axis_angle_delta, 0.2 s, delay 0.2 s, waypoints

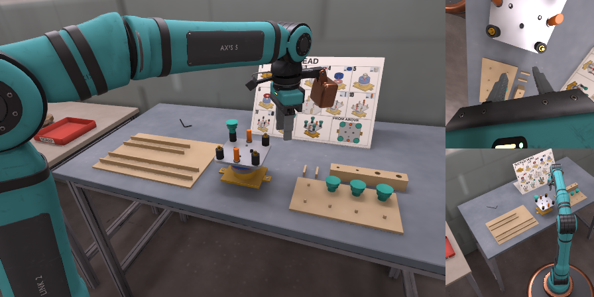R 665 -190 979, 0 1 -100, 73 69 1, 52. Camera 60 -453 1315, 68 53 -51, 58 -81 -8

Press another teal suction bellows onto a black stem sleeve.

position: 0.5 -12.8 -5.2; rotation: -0.97 -0.17 0.17 0.5
